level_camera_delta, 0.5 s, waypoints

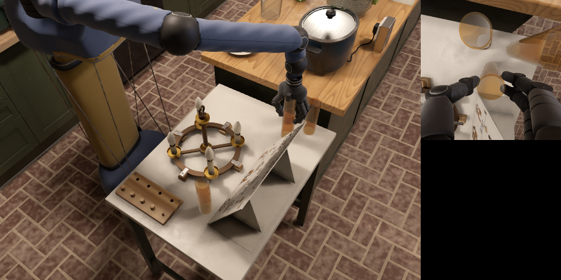R 248 1123 1056, 1 100 0, 88 0 -48, 43, tips 0 -34 176, 15 31 178, -15 31 178. Base. Camera 1255, -5 77 64, 100 7 0

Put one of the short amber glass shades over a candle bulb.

R393354476499441499485t500511497i500493499m500491497 B500500500
